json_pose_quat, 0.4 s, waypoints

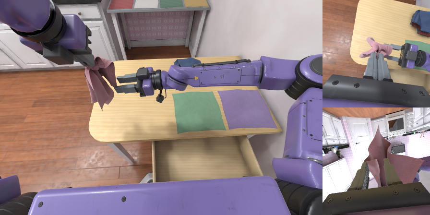R 451 126 1070, 7 98 -17, -100 7 1, 37. L 414 170 1209, 47 0 -88, 0 -100 0, 5. Base. Head -3 58. Camera 119 -4 1432, 53 -3 -85, -5 -100 0
{"right": {"position": [0.451, 0.126, 1.070], "rotation": [0.467, -0.520, 0.563, 0.441], "gripper": 0.037}, "left": {"position": [0.414, 0.170, 1.209], "rotation": [0.001, -0.970, 0.001, -0.243], "gripper": 0.005}, "base": [0.000, 0.000, 0.000], "head": [-0.054, 1.012]}

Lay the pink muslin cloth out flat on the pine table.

{"right": {"position": [0.454, 0.149, 1.068], "rotation": [0.469, -0.519, 0.563, 0.440]}, "left": {"position": [0.414, 0.171, 1.209], "gripper": 0.007}}
